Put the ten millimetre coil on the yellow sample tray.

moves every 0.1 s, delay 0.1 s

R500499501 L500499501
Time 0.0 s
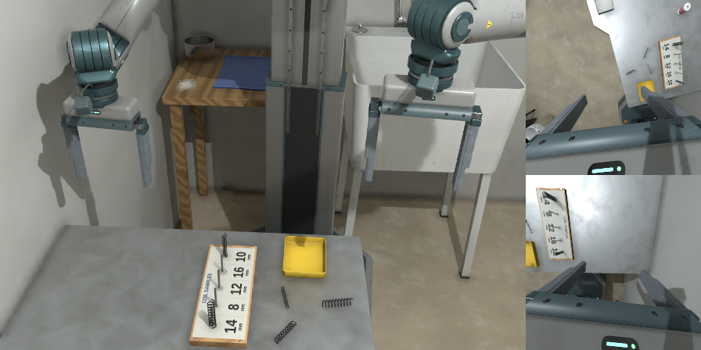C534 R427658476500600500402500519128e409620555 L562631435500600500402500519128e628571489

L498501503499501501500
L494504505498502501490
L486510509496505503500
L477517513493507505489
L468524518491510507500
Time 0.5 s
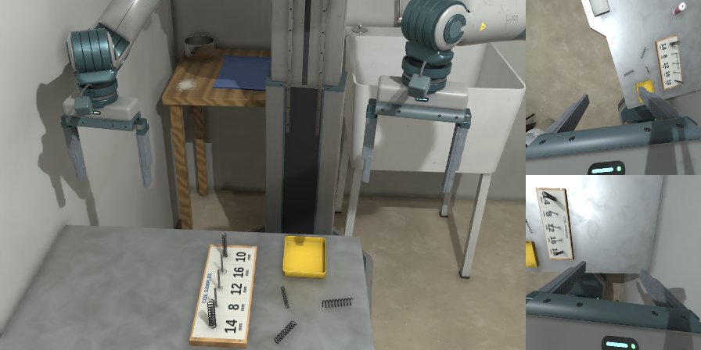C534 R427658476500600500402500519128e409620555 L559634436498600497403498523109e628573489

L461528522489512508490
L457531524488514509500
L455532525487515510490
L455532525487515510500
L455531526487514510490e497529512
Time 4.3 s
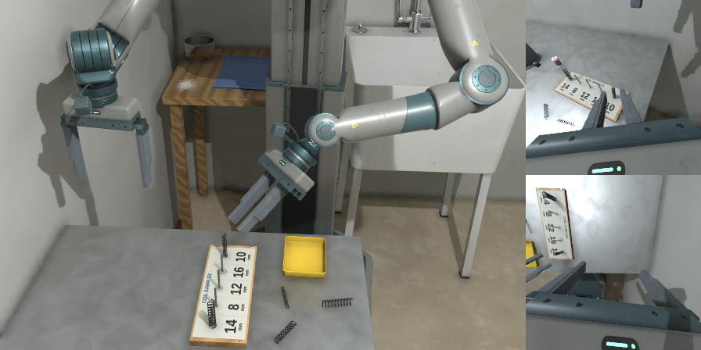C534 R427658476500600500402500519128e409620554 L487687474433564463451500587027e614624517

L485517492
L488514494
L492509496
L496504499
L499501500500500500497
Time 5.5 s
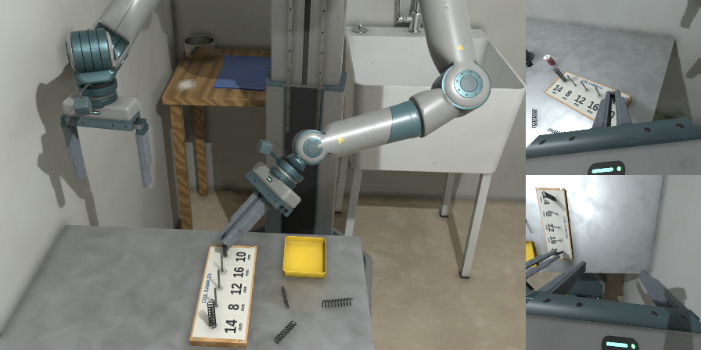C534 R427658476500600500402500519128e409620555 L481693471433564463451500587010e605627516

L501490501
L501480501
L501473501e505489489
L500468501e505487487
L500469501e504487487
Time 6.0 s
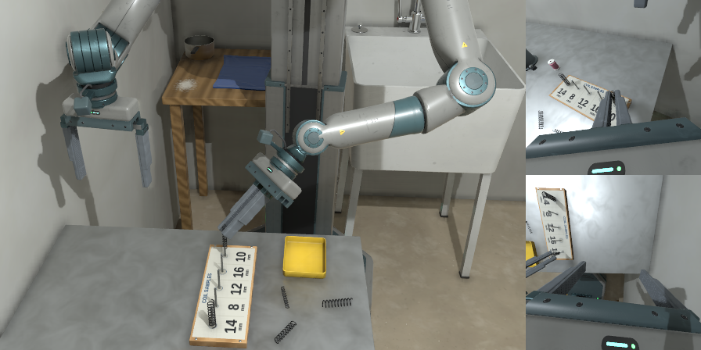C534 R427658476500600500402500519128e409620554 L481686471433564463451500587010e607625515

L500475501e503490490
L501482500e502492493
L501490500e501495496
Le500497497
hold
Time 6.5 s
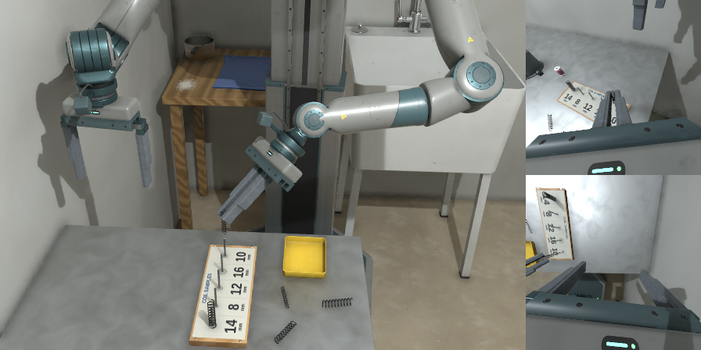C534 R427658476500600500402500519128e409620555 L481678471433564463451500587010e609621511

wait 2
L502499501500500499500
L505500502501501496500
L508502502502502492500
L512503502503504487500
L515504502504505483500
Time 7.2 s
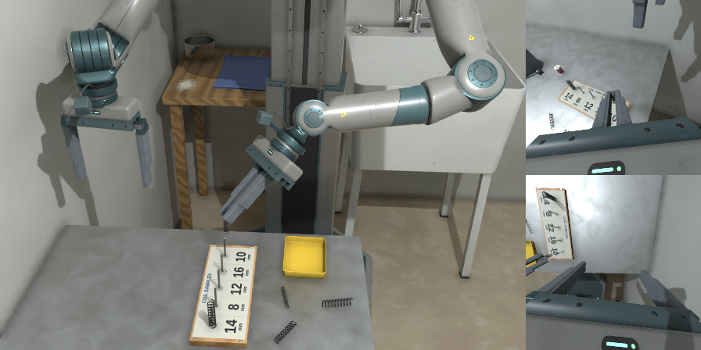C534 R427658476500600500402500519128e409620555 L482678471435568464452501588010e608619509

L518505502505506481500
L520505502506506480500
L521505502506506479500
L521504502506506479500e477469475
L520504503505507479500
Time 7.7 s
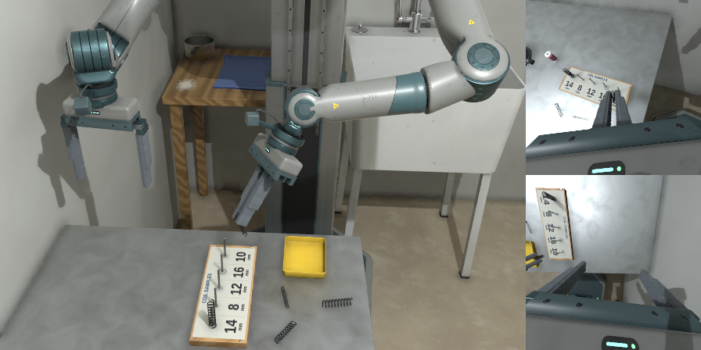C534 R427658476500600500402500519128e409620554 L490681471455585474461507592010e603607497

L521504502505507479500
L521504503506506478500
L522502502506506478500
L521502502506506479500
L522503502505506479500
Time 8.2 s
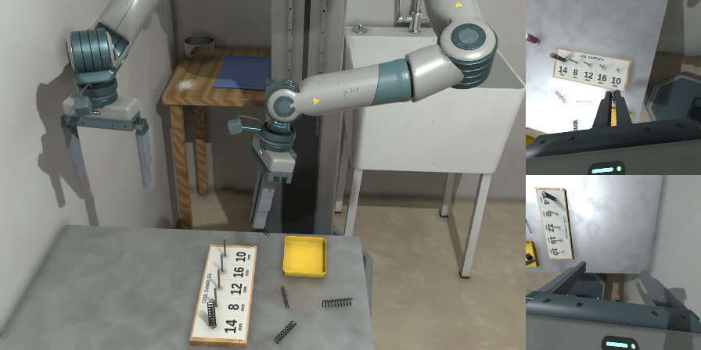C534 R427658476500600500402500519128e409620555 L499683472483597485473510596010e592596489

L522505502505506479500
L522508502505506479500
L522510501505506479500
L522512501505506479500
L521513501505506479500
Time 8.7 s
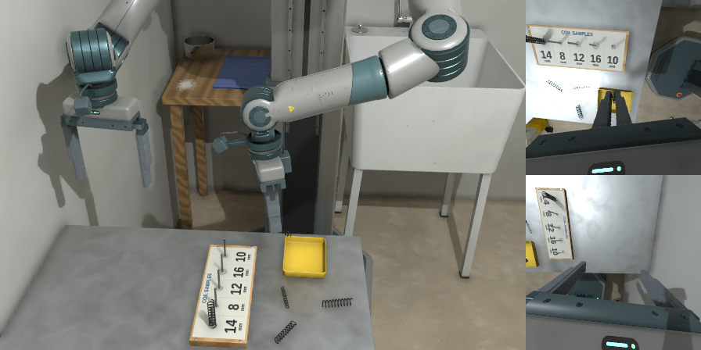C534 R427658476500600500402500519128e409620555 L509686472514599494486508599010e579592487

L522513501505506479500
L521513501505506479500
L520511501504506481500
L517509501503505484500
L513506501502504488500
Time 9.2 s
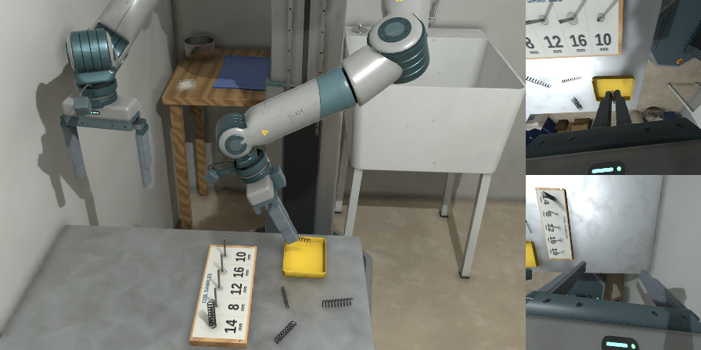C534 R427658476500600500402500519128e409620555 L518693472545589499497503600010e562595491

L510504501502503492500
hold
L503500501500501498500
hold
hold
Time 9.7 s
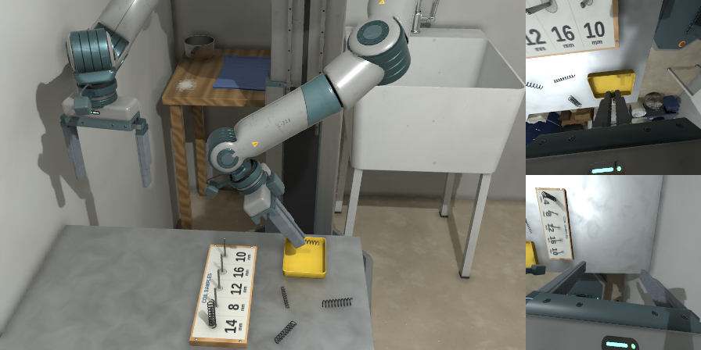C534 R427658476500600500402500519128e409620555 L521695472555583499502500600010e556597494

hold
L501505500
L502512500
L502520500
L502522500e486511511
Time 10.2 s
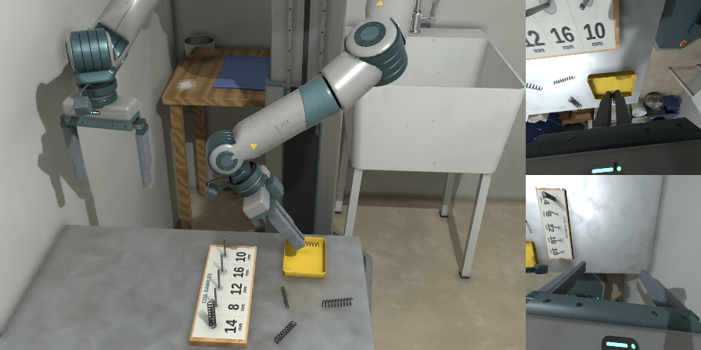C534 R427658476500600500402500519128e409620555 L521697472556583499502500600010e554598495

L501519501
L501511500
L501505501
L501501501
hold
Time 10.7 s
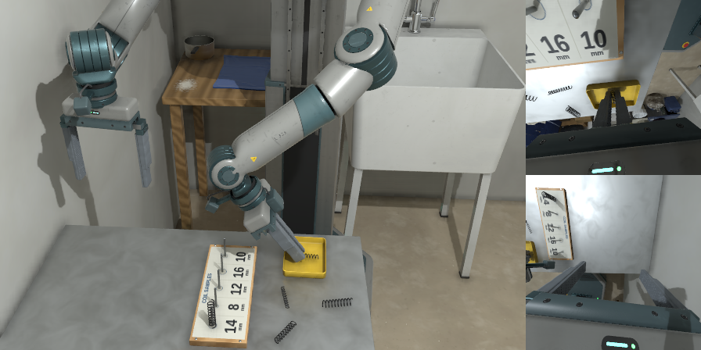C534 R427658476500600500402500519128e409620555 L521704472556583499502500600010e551602498

hold
L501499501500499500519
hold
hold
hold
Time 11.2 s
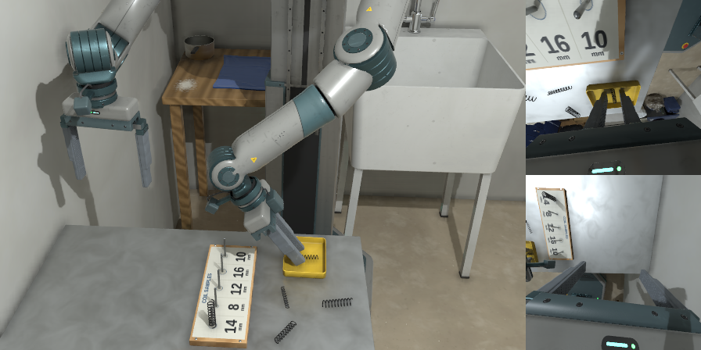C534 R427658476500600500402500519128e409620555 L521704472556583499501500600029e550602499

L501496501
L501491501
L502479501499500500518
L502466501
L502454500500500500540
L501447501501500500531
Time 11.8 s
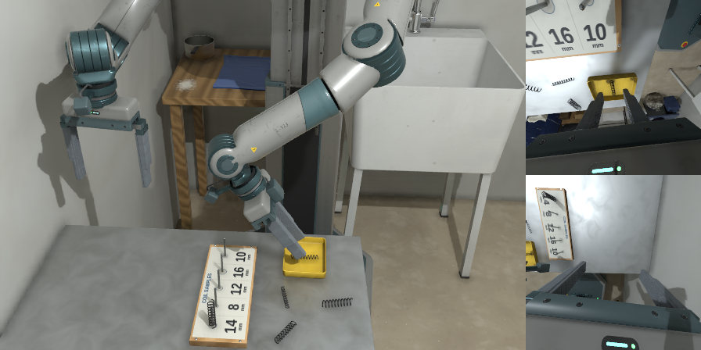C534 R427658476500600500402500519128e409620555 L521698472556583499501501600047e554598495

L501450501501500500522e512471482
L502460501
L501474501
hold
hold
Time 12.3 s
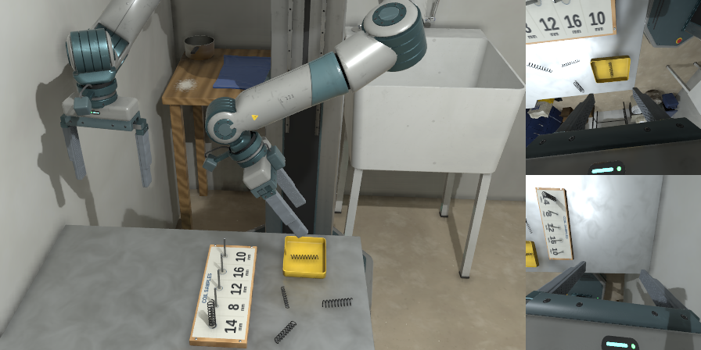C534 R427658477500600500402500519128e409620555 L521678472555583499502500600091e560587488

L502499501
hold
hold
hold
hold
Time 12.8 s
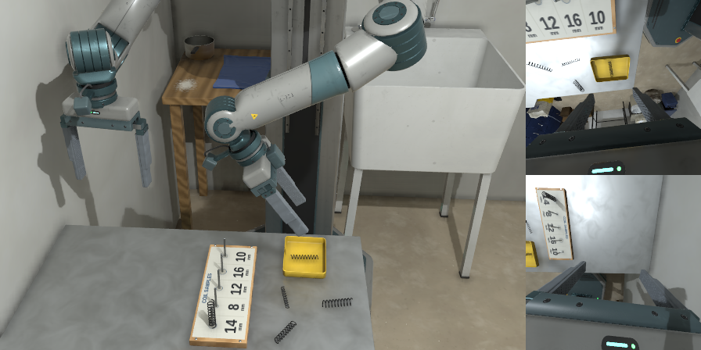C534 R427658476500600500402500519128e409620555 L521678472556583499501500600091e560587488

hold
hold
hold
hold
hold
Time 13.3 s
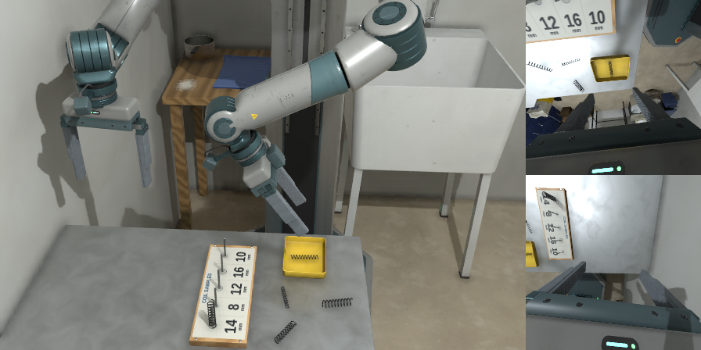C534 R427658476500600500402500519128e409620555 L521678472556583499501500600091e560587488

done
